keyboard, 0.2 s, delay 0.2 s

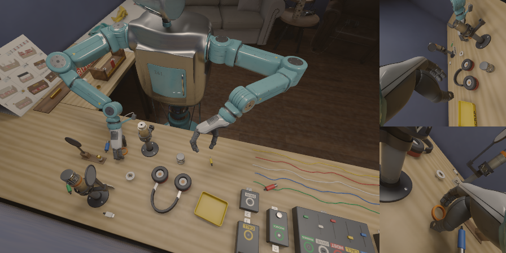R -333 809 446, 0 100 0, -2 0 -100, 56, tips 15 11 124, 21 82 125, 4 82 125. L 57 592 345, -8 92 -39, 97 17 20, 42, tips 15 -18 125, 21 -75 126, 4 -76 125. Base. Camera 823, 0 80 60, 100 0 0

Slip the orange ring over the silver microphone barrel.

R> x21 middle 0 -1 0
